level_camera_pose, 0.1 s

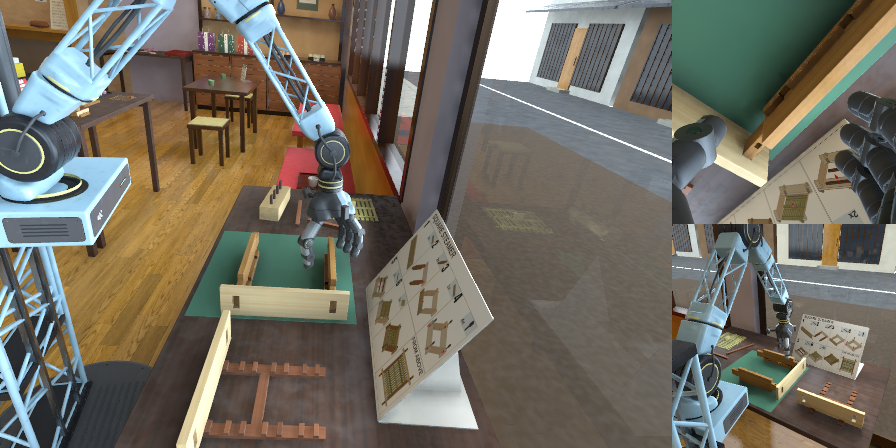R 28 532 894, 6 100 -1, 77 -4 63, 102, tips 0 -64 176, 30 62 178, 0 62 178, -30 62 178. Camera 663, 4 45 89, 100 -9 0
R507633474506600499577496563102t500500500i500500500m500500500r500500500

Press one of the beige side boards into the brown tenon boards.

R506633470506600498559498581103
